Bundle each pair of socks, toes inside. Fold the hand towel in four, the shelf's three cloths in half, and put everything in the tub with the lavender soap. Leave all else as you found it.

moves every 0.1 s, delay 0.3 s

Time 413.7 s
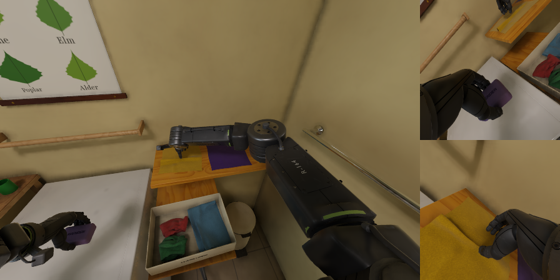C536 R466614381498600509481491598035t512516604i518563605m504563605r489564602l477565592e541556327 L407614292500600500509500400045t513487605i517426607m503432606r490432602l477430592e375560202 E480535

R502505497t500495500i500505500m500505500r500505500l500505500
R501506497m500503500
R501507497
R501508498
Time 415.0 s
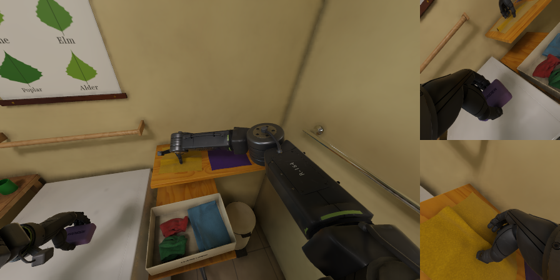C536 R466619380498600509481491598052t512507604i518571605m503571605r489572602l477574592e541559327 L407614292500600500509500400045t513487605i517426607m503432606r490432602l477430592e375560202 E480535

Ri500502500
Rt501496500
R502500498t501495500i500502500m500502500r500503500l499503499
Rt501495500
Rt500495500m500502500
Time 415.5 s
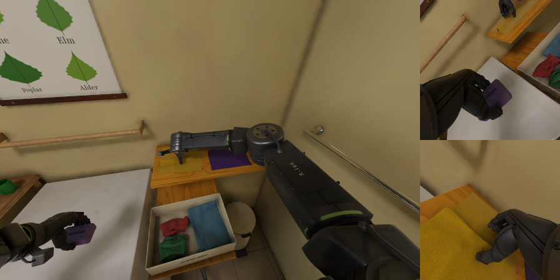C536 R466619380498600508481491598057t513505604i518574605m503574605r489574602l477575592e541559327 L407614292500600500509500400045t513487605i517426607m503432606r490432602l477430592e375560202 E480535

hold
Rt500495500i500503500m500503500r501502500l500502499 Lt498484497r499501500
Rl500502499
R502500498t500495499i500505500m500504500r500504500l500504499
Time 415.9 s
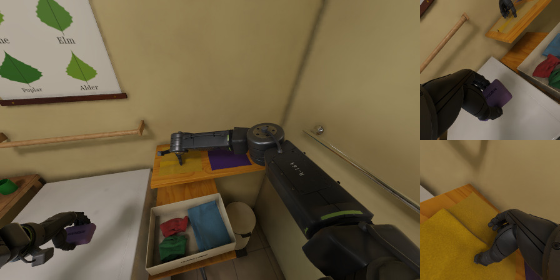C536 R466619379498600508481491598063t513500604i518576605m503576605r489577602l477578591e541559327 L407614292500600500509500400045t513487605i517426607m503432606r490432602l477430592e375560202 E480535

Rm500503500
Rt500494499i500504500m500505500r500505500l500504499
R501500498
hold
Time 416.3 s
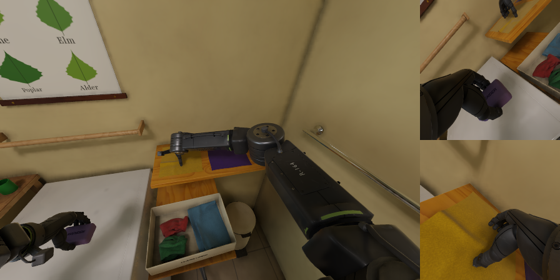C536 R466619379498600508481491598071t513496604i518580605m503579605r490580602l476581589e541558327 L407614292500600500509500400045t513487605i517426607m503432606r489432602l477430592e375560202 E480535

Rt500499500
R502500499t500498500i500503500m500502500r500503500l500503498
hold
R502500499t501499500m500502500
Rt501501500
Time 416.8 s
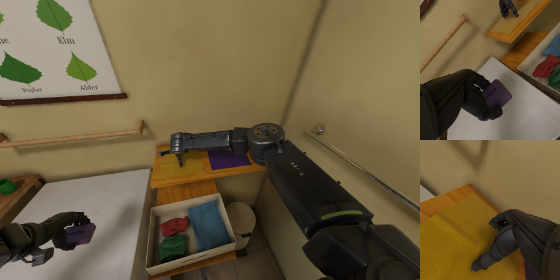C536 R466619379498600508481491598079t512491604i518583605m503584605r490584602l477582589e541558327 L407614292500600500509500400045t513487605i517426607m503432606r489432602l477430592e375560202 E480535

hold
Rt500502500
hold
Rt500503500
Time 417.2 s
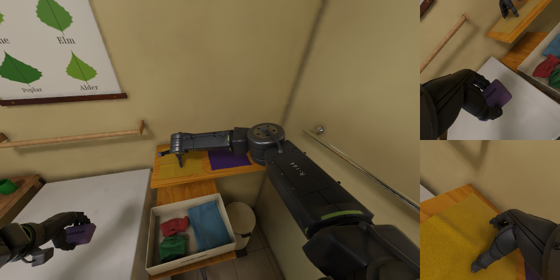C536 R466619379498600508481491598081t513490603i518586605m503586605r490586603l477583589e541559327 L407614292500600500509500400045t513487605i517426607m503432606r489432602l477430592e375560202 E480535

hold
Rt500504500
Rt501504501
Lt497484497r501501500
hold
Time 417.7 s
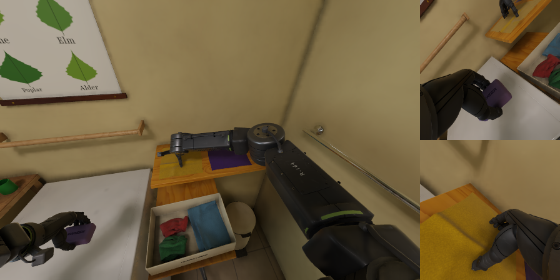C536 R466619379498600508481491598081t513493603i518586605m503586605r490586603l477583588e541559327 L407614292500600500509500400045t513487605i517426607m503432606r489432602l477430592e375560202 E480535

R501500500500500500500m500501500r500501500
R501498501499500500500
R500497501498500500500t500500499i500501500m500502500r500502500l499503498
R500496502497500500500t500499500
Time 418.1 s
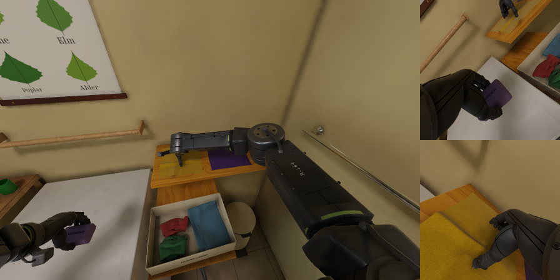C536 R466619379498600508481491598078t513495604i518586605m503586605r490586603l477583588e541559327 L407614292500600500509500400045t512487605i517426607m503432606r490432602l477430592e375560202 E480535

R500496502497500500500t499496500
R500497503497500499500t499495500i500502499m500501500r500501500l500504498
R499499503497500499500i500501500r500500499l500503498
R499500503t500497499i500503499m500502500r500501500l500504498
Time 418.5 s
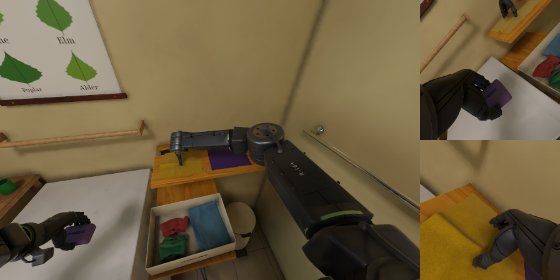C536 R466619379499600506481494598079t513496604i518586605m503587605r490588603l477584588e541558326 L407614292500600500509500400045t512487605i517426607m503432606r490432602l477430592e375560202 E480535

R500501502498500500500 Lt499485497
R501501501498500500500
R502502500
R502503499
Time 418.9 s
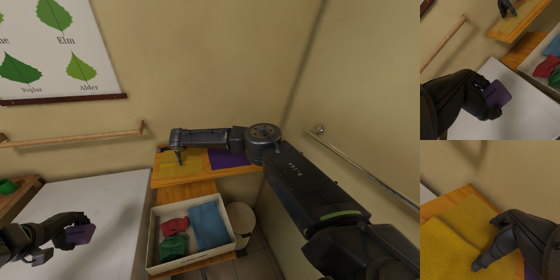C536 R465618380500600503481497598081t512491604i518587605m503588605r490589602l477587586e539558326 L407614292500600500509500400045t512487605i517426607m503432606r490432602l477430592e375560202 E480535

R501503499
hold
Lt500484497
hold
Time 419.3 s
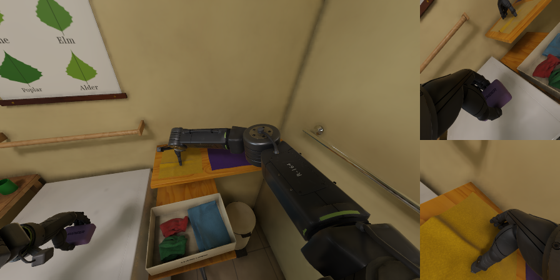C536 R465619381500600501481499598081t513489603i518589604m503590605r489590602l477588586e538559326 L408614292500600500509500400045t512487605i517426607m503432605r490432602l477430592e375560202 E480535

hold
R502499500498500500500
R502499500496500499500
hold
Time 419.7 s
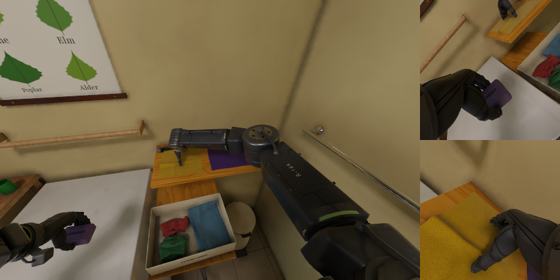C536 R465620381500600501481499598081t513489603i518589604m503590605r489590602l477588586e538560326 L408614292500600500509500400045t512487605i517426607m503432605r490432602l477430592e375560202 E480535

hold
hold
hold
Rt500510501i499495501m500494500r500495500l500496502
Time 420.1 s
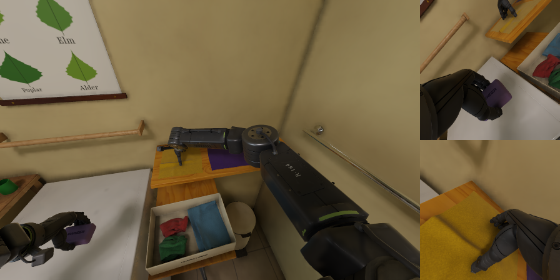C536 R465620381501600498481502598081t513489603i518589604m503590605r489590602l477588586e537560326 L407614292500600500509500400045t513487605i517426607m503432605r490432602l477430592e375560202 E480535

R503501500
Rt500509501i500494500
Rt500507501i500495500m500494501r500496500
R503500499t500507501i500495500m500493501r500496500
Rt500506500i500494500r500496500l500498502
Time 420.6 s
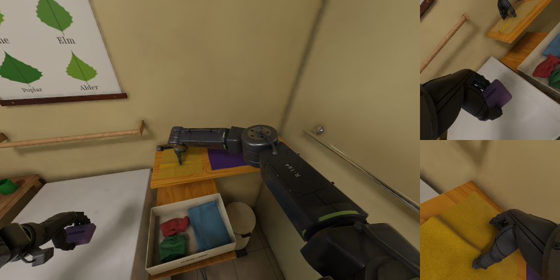C536 R465620381501600498481502598077t513497604i517585605m503587605r490586603l477585587e537560326 L407614292500600500509500400045t513487605i517426607m503432605r490432602l477430592e375560202 E480535

Ri500495500r500496500l500493503
Rt500503500i500495500m500495500r500496500l500499500
Rt500505500i500494500m500495500r500496500l500498501
Rm500495500r500496500l500496501
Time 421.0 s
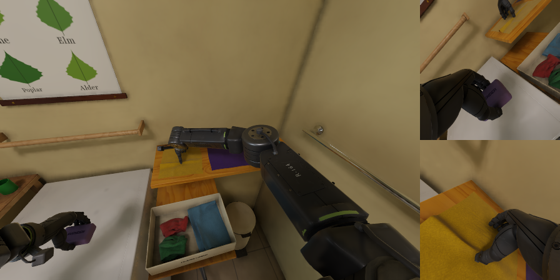C536 R465620381501600498481502598063t513504605i517578605m503582605r490581602l477584588e537560326 L407614292500600500509500400045t513487605i517426607m503432605r490432602l477430592e375560202 E480535

Ri500495500m500495500r500496500
Rt500503500i500495500m500494500r500496500l500497501
Rt500503500i500495500r500496500l500494500
Rt500503500i500495500m500495501r500496500 Lt501484497r499502500
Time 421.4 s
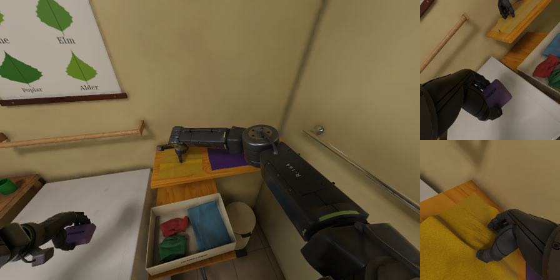C536 R466620381501600498481502598052t513510605i517571605m503578605r490576602l477576591e537560326 L407614292500600500509500400045t513487605i517426607m503432605r490432602l477430592e375560202 E480535

Rt500503500i500495500m500495501r500495500
Rt500503500i500495500m500495500r500495500l500495500
Rt500503500i500495500m500495500r500495500l500495500
Rt500503500i500495500m500495500r500495500l500495500 Lt498485497r500501500
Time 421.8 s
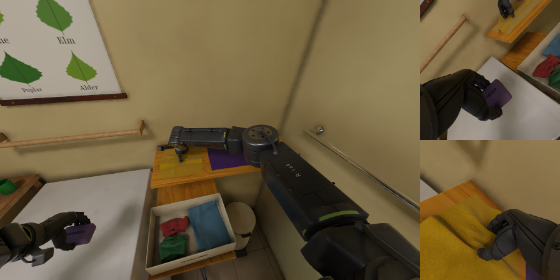C536 R466620381501600498481502598045t513512605i517567605m503573605r490572602l477570592e537560326 L407614292500600500509500400045t513487605i517426607m503432605r490432602l477430592e375560202 E480535

Rt500504500i500495500m500495500r500495500l500495500
Rt500504500i500495500m500495500r500495500l500495500
Rt500504500i500495500m500495500r500494500l500495500
Rt500504500i500496500m500495500r500494500l500495500
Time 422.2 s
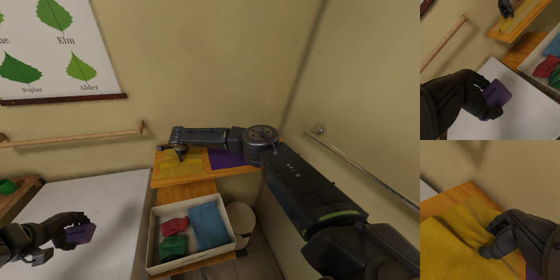C536 R466620381501600498481502598036t513516605i517561605m503567605r490566602l477564592e537560326 L407614292500600500509500400045t514487604i517426607m503432605r489432602l477430592e375560202 E480535

Rt500504500i500495500m500496500r500494500l500495500
Rt500505500i500495500m500495500r500494500l500495500
Rt500505500i500495500m500496500r500494500l500495500
Rt500505500i500495500m500496500r500494500l500495500 Lt497485497
